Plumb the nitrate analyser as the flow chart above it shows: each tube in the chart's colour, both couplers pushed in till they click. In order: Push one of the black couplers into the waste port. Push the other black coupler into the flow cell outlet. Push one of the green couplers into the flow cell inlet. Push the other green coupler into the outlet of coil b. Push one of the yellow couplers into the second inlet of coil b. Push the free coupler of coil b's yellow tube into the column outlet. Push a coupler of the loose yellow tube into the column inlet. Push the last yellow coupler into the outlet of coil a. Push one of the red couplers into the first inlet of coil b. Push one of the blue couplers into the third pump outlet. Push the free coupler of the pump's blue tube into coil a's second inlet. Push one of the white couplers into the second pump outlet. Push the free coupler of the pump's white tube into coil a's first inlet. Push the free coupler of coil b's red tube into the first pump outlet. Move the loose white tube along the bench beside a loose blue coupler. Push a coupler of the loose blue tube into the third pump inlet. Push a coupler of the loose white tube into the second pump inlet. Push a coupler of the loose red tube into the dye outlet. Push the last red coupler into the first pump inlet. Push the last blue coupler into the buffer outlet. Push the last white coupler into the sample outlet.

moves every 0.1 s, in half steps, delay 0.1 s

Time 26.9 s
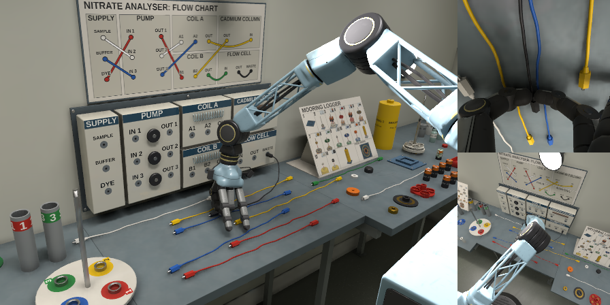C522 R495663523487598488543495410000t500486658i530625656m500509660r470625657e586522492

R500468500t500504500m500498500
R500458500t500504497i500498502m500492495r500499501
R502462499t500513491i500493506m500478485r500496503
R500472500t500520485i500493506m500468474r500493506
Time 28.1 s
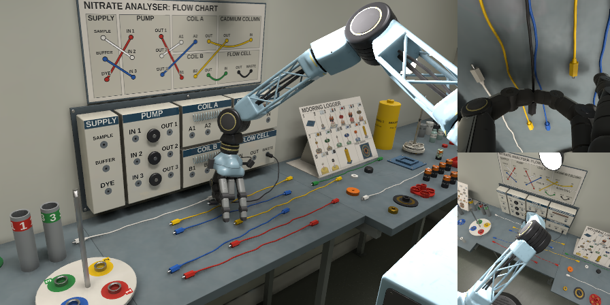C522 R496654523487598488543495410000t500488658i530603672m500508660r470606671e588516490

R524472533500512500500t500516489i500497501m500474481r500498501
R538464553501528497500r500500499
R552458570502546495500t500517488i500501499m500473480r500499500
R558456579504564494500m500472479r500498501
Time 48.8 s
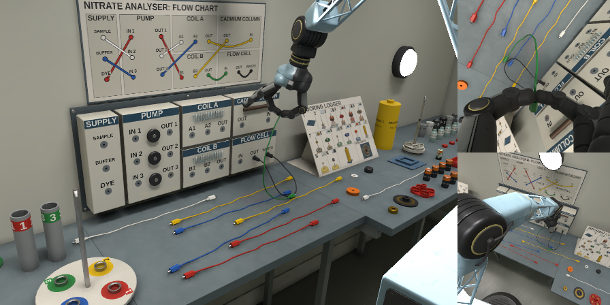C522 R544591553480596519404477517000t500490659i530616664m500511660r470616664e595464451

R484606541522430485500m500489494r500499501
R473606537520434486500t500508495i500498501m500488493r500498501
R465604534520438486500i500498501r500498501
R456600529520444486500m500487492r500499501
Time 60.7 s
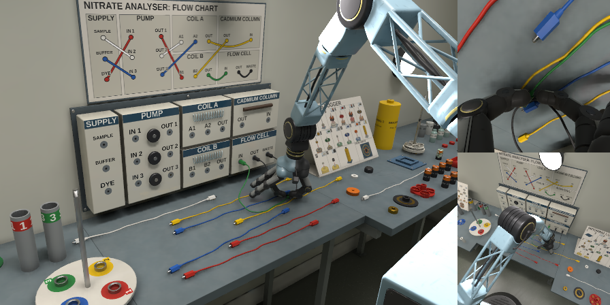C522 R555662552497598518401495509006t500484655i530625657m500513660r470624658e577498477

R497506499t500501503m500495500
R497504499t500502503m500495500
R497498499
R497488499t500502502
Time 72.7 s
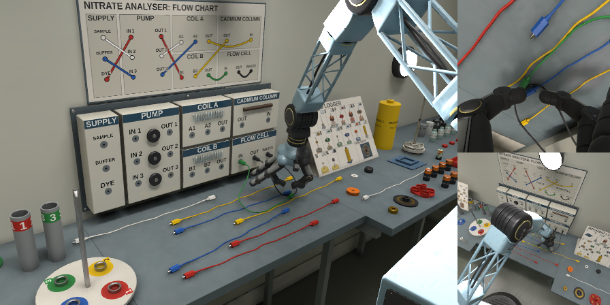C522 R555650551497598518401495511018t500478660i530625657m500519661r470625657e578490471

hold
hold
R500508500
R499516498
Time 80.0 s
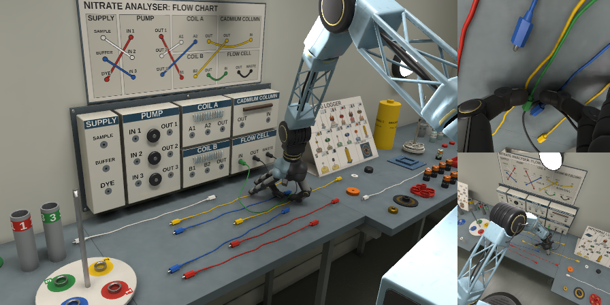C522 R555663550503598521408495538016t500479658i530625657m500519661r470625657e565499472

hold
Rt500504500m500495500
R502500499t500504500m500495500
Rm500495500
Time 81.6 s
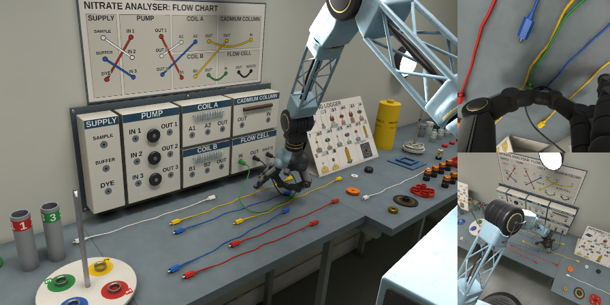C522 R556654550503598521408495538000t500490656i530607670m500505658r470607670e567493469

Rt500497498i500512491m500501497r500512491
Rt500488501i500516489m500515502r500516489
Rt500487502i500514489m500516503r500514489
Rt500490502
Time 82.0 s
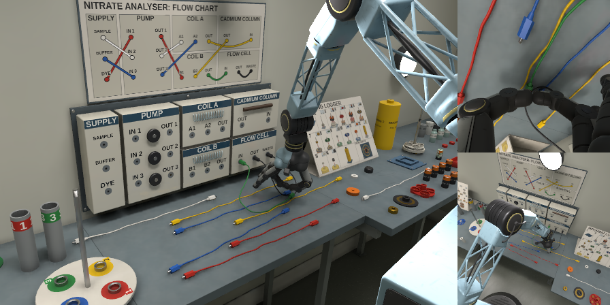C522 R556654550503598521408495538006t500483656i530619662m500513658r470619662e567493469

Rt500496501m500505501
Rm500501500
Rt500501501m500499500r500501499
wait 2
Rt500501500m500499500
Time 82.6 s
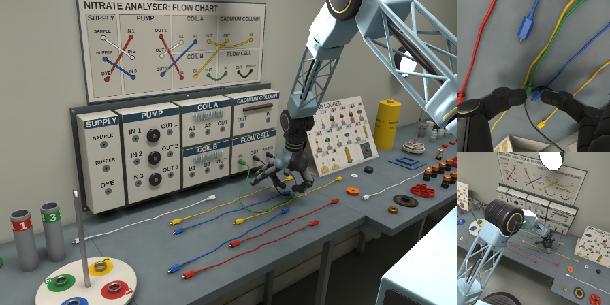C522 R556654550503598521408495538018t500478658i530624657m500519660r470625657e567493469

hold
Rm500499500
Rt500501500m500499500
hold
R497504499t500501500
R492508497501500502500
R483516492503498505500
R480524490504496509500
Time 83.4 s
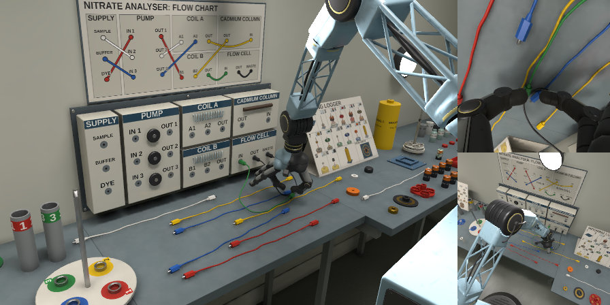C522 R554655550501598521408493538017t500479658i530624657m500519660r470625657e568493469

R481530491505494511500
R483532492504494509500
R489526494
R496518495502498504500
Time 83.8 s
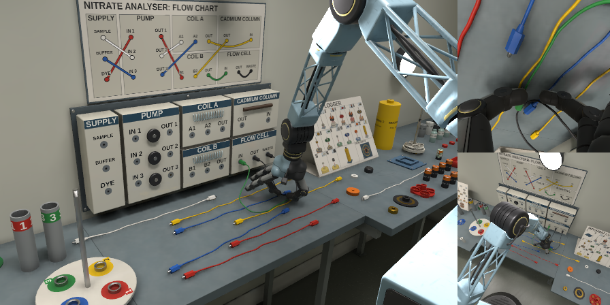C522 R551662548495597524407487534017t500479658i530624657m500519660r470625657e571496473

R505510496
R513506490
R518504487
R521502484
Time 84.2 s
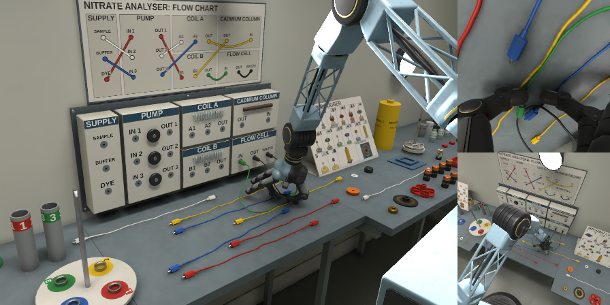C522 R553663547494597524407486534015t500480657i530624657m500519660r470625657e573496474

R524502485
R522502485
R515496491t500498501
R508490498499500498500
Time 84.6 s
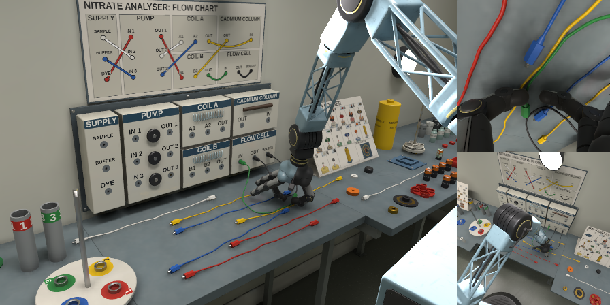C522 R557663544494597524407486534015t500480657i530624657m500519660r470625657e576494474

R501480511496500495500t500498501
R498474521492500493500t500499500
R500472529491500491500t500501500
R501478530491500491500t500501500
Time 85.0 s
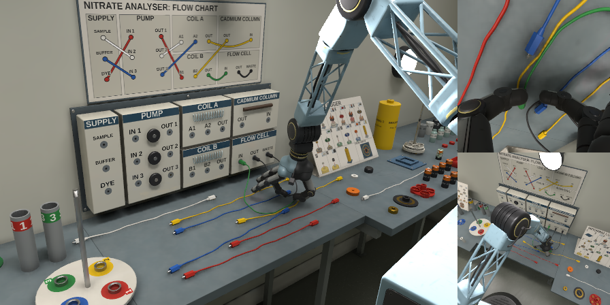C522 R557658547498598520406491534017t500479658i530624657m500519660r470625657e573493472

R500486524
R501494517
R502498508
hold
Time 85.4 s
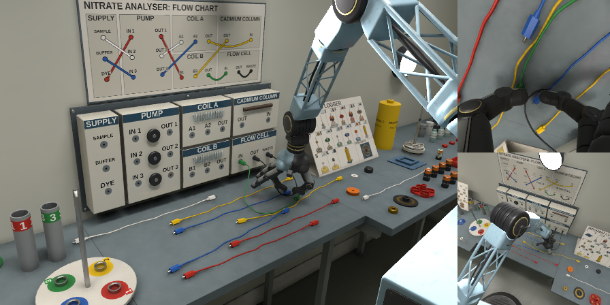C522 R557656551501598518406494534016t500480658i530624657m500519660r470625657e572495472

hold
hold
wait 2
R503504497
R506508493
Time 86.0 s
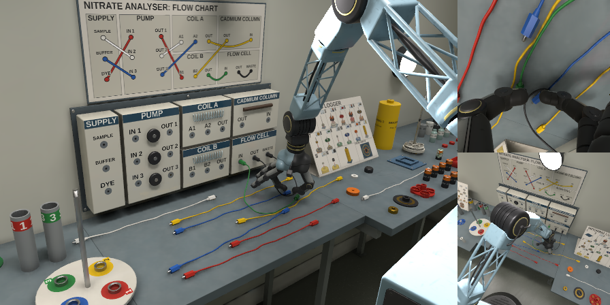C522 R557656551501598518406494534016t500480658i530624657m500519660r470625657e572495472

R512518488499504498500
R515524484
R513528485500504500500
R507524490
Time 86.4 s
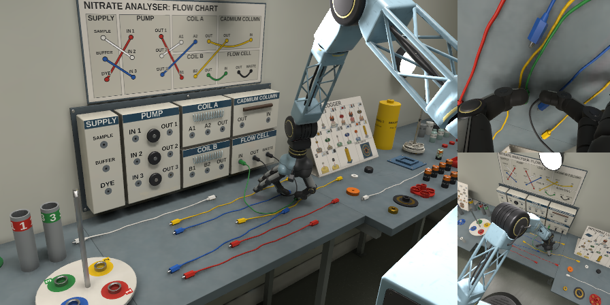C522 R560661548502598518407495537016t500480658i530624657m500519660r470625657e571496473

R497516499500502500500
R491510504
R489508505
R491508504
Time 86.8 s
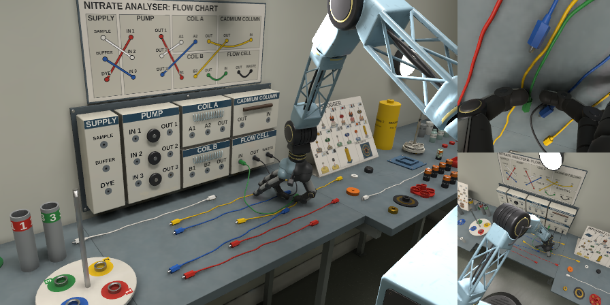C522 R559663549502598518407495537016t500480658i530624657m500519660r470625657e570498474

Rt500499500
Rt500499501
hold
hold
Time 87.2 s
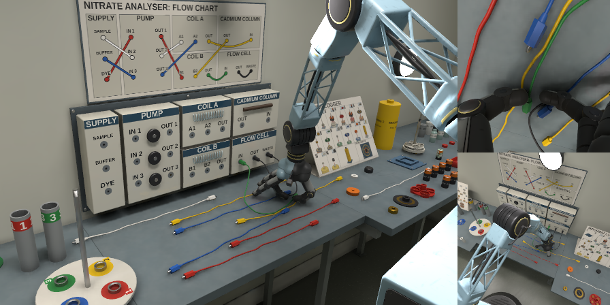C522 R558664549502598518407495537016t500479657i530624657m500519660r470625657e570499474

hold
Rt500500502
hold
hold
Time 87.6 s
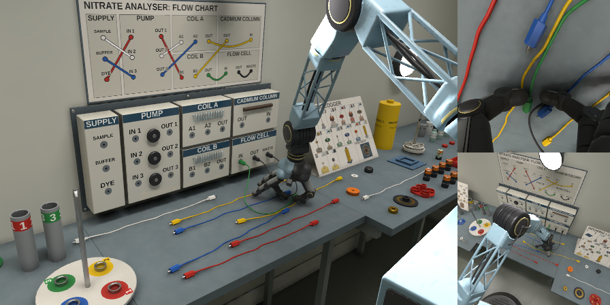C522 R558664549502598518407496537016t500479657i530624657m500519660r470625657e570499474

Rt500500502
Rt500499502m500499500
R503504501t500499501m500496500
R512502501500500500500m500495500
R512502503m500495500
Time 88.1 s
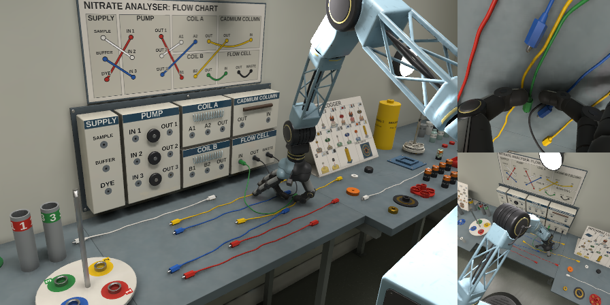C522 R559663549502598518407496537013t500480657i530624657m500516660r470625657e570499474

R510502502m500495500
Rm500495500
Rm500495500
R500496500m500495500
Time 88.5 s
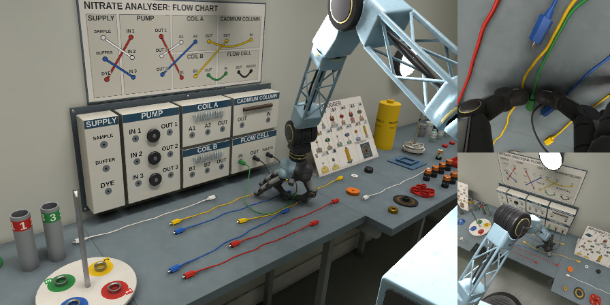C522 R560663549503598518407496537007t500480657i530624657m500510660r470625657e571499475

R500488500m500495500
R500474500m500495500
R499460498t500503500m500498499
R500458500t500510496i500496503m500489493r500496504
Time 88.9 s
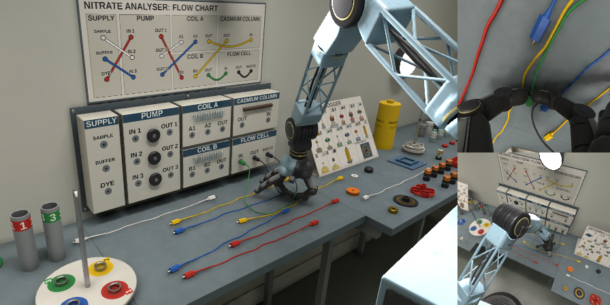C522 R560659549502598518407495537002t500479658i530624657m500505660r470625657e572495473

R500468500t500518491i500493506m500478484r500493506
R500484500t500522486i500492506m500473476r500493506
Rt500518490i500492506m500479483r500492506
R500498500t500513493i500492506m500484488r500492506
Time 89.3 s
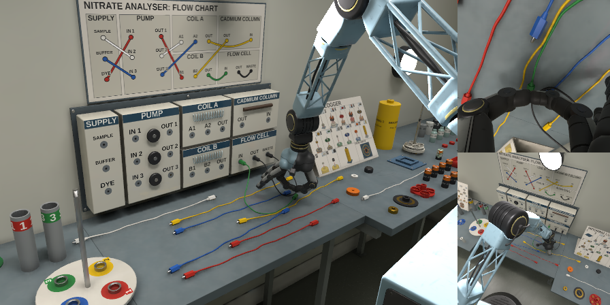C522 R560654549502598518407495537000t500485656i530616664m500502657r470617663e572492471

Rt500508495i500492505m500489492r500492506
Rt500504497i500492505m500495495r500492505
Rt500500499i500492505m500500499r500492505
Rt500499500m500502500
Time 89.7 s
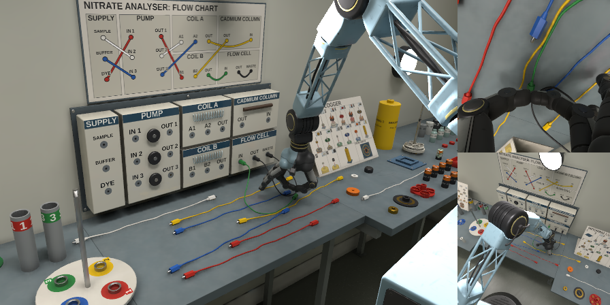C522 R560654549502598518407496537000t500485656i530606670m500504657r470607670e572492471

Rt500497500i500503498m500506501r500504498
Rt500495501i500514491m500512502r500514490
Rt500494501i500519487m500514502r500518486
Ri500515489r500512490
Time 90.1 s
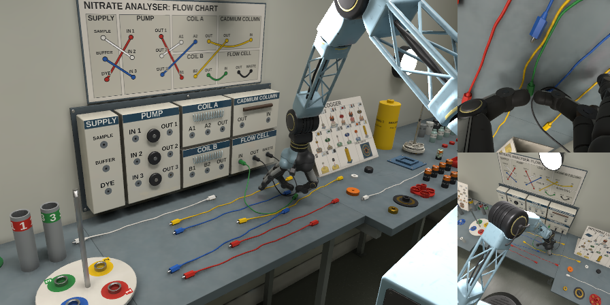C522 R560654549502598518407496537011t500480657i530617663m500515659r470617663e572492471

Rr500507494
Rt500499501
hold
Rt500501500m500499500
hold
Rt500501500
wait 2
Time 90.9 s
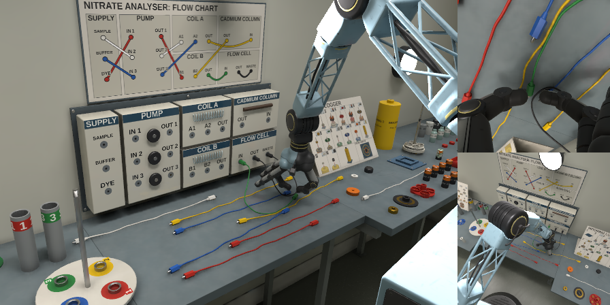C522 R560654549502598518407496537016t500479658i530624657m500519660r470624657e572492471

R499504498
R497510499
R497520497
R495528498500502500500
R495534498
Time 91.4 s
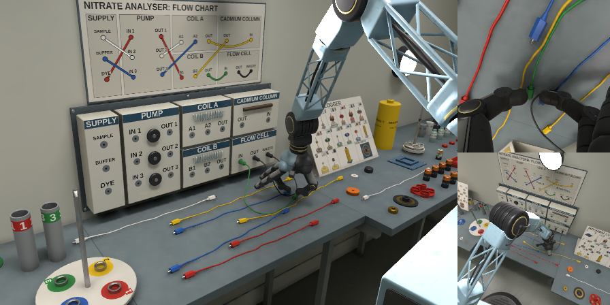C522 R560658549502598517408496538016t500479658i530624657m500519660r470624657e571495472

R495532498501502502500
R497524499
R501514497
R503508497
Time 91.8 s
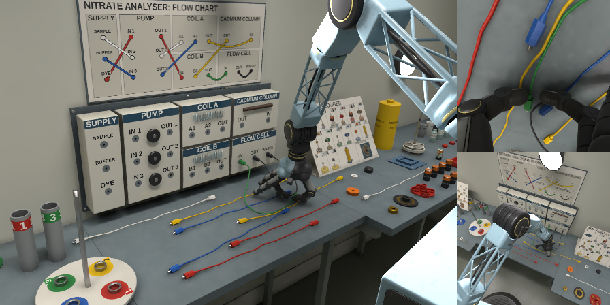C522 R559663549502598518408495539016t500479658i530624657m500519660r470624657e570498474

R506504495
R510504493
R510502493
R509496496
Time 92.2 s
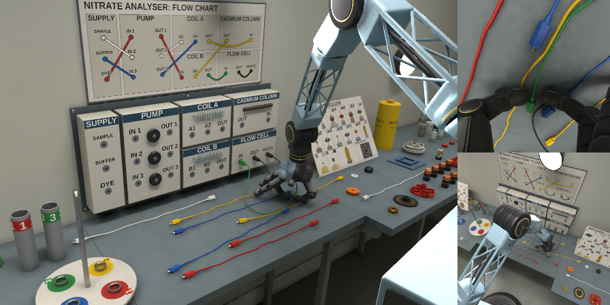C522 R560663548502598518408495539015t500481657i530624657m500519660r470624657e571498474

R504490498t500498502
R494490505
R486496509
R490506507
